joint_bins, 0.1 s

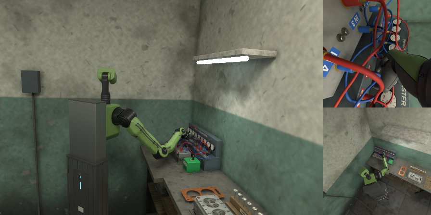R joints 26 31 86 -57 -35, 640 -485 926, 24 -78 -57, 96 29 1, 4, tips 18 31 106, 19 55 110, 7 44 74, -10 40 66. Torso joints 666. Base. Camera -1016 -1001 1513, 87 46 -16, 48 -88 5

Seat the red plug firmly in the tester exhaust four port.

128 128 128 128 128 0 129 136 121 130 121 120 128 128 128 128 128 128 128 128 128 128
